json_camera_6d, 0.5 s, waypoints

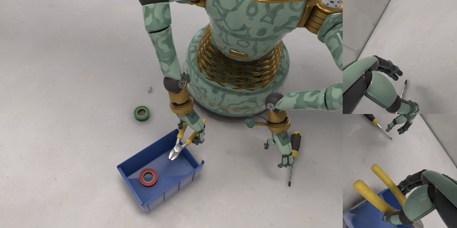R 52 57 839, -22 50 84, 77 61 -16, 45, tips 13 10 105, 19 68 105, 4 68 105. L 329 134 883, -2 51 86, -52 -74 43, 57, tips 13 -4 104, 18 -74 105, 3 -73 105. Camera 944, 1 -51 -86
{"right": {"position": [0.052, 0.057, 0.839], "rotation": [0.594, -0.616, 0.518, 0.774, 0.612, -0.159], "gripper": 0.045, "thumb": [0.013, 0.010, 0.105], "index": [0.019, 0.068, 0.105], "middle": [0.004, 0.068, 0.105]}, "left": {"position": [0.329, 0.134, 0.883], "rotation": [-0.857, 0.434, -0.279, -0.516, -0.739, 0.433], "gripper": 0.057, "thumb": [0.013, -0.004, 0.104], "index": [0.018, -0.074, 0.105], "middle": [0.003, -0.073, 0.105]}}

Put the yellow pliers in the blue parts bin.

{"right": {"position": [-0.008, 0.120, 0.835], "rotation": [0.498, -0.664, 0.557, 0.828, 0.555, -0.079], "gripper": 0.031, "thumb": [0.015, 0.041, 0.097], "index": [0.018, 0.047, 0.101], "middle": [0.004, 0.057, 0.103]}, "left": {"position": [0.329, 0.134, 0.883], "rotation": [-0.857, 0.434, -0.279, -0.516, -0.739, 0.433], "gripper": 0.056, "thumb": [0.013, -0.005, 0.104], "index": [0.018, -0.074, 0.105], "middle": [0.003, -0.073, 0.105]}}
